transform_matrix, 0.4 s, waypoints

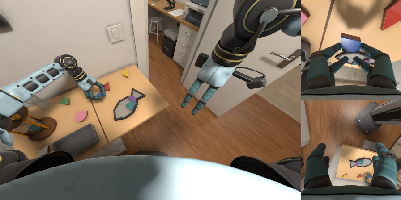R 317 -155 301, 0 0 -100, -78 63 0, 112, tips 19 -66 131, 19 66 131, -19 66 131, -19 -66 131. L 451 308 76, -14 -34 -93, 93 -38 0, 38, tips 19 27 131, 19 -27 131, -19 -14 129, -19 14 128. Base. Camera 122 3 572, 52 1 -85, 3 -100 0
right matrix: -0.630 -0.777 -0.004 0.317 -0.777 0.630 -0.004 -0.155 0.006 0.001 -1.000 0.301; gripper: 0.112; thumb: 0.019 -0.066 0.131; index: 0.019 0.066 0.131; middle: -0.019 0.066 0.131; ring: -0.019 -0.066 0.131
left matrix: 0.349 0.926 -0.140 0.451 0.862 -0.376 -0.338 0.308 -0.366 -0.003 -0.931 0.076; gripper: 0.038; thumb: 0.019 0.027 0.131; index: 0.019 -0.027 0.131; middle: -0.019 -0.014 0.129; ring: -0.019 0.014 0.128
base: 0.000 0.000 0.000

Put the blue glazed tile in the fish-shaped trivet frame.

right matrix: -0.636 -0.772 -0.006 0.317 -0.772 0.636 -0.002 -0.155 0.006 0.004 -1.000 0.300
left matrix: -0.305 0.945 0.119 0.442 0.876 0.328 -0.353 0.258 -0.373 -0.003 -0.928 0.076; gripper: 0.023; thumb: 0.019 0.018 0.130; index: 0.019 -0.011 0.127; middle: -0.019 -0.012 0.127; ring: -0.019 0.012 0.127
